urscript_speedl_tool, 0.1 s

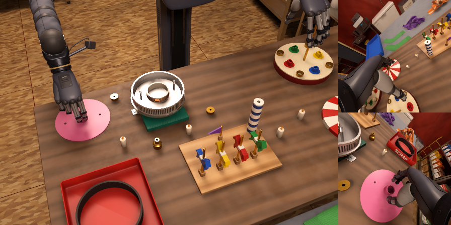R -296 787 694, 0 100 0, 36 0 -93, 46, tips 15 16 125, 24 77 126, 6 77 126, -10 40 66, -21 39 60. L 363 585 807, 0 100 0, -36 0 93, 96, tips 15 12 123, 21 -106 124, 4 -106 125, -13 -107 122, -28 -104 102. Base. Camera 833, -1 76 65, 100 2 0

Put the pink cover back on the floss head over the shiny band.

speedl(in_tool([0.010, 0.001, 0.056, 0.00, 0.00, 0.00]), a=5) # right
rq_move(132) # right
set_thumb([0.000, 0.000, 0.000]) # right
set_index([0.000, 0.000, 0.000]) # right
set_middle([0.000, 0.000, 0.000]) # right
set_ring([0.000, 0.000, 0.000]) # right
set_little([0.000, 0.000, 0.000]) # right
speedl(in_tool([0.000, 0.000, 0.000, 0.00, 0.00, 0.00]), a=5) # left
rq_move(0) # left
set_thumb([0.000, 0.000, 0.000]) # left
set_index([0.000, 0.000, 0.000]) # left
set_middle([0.000, 0.000, 0.000]) # left
set_ring([0.000, 0.000, 0.000]) # left
set_little([0.000, 0.000, 0.000]) # left
set_base([0.000, 0.000, 0.00])
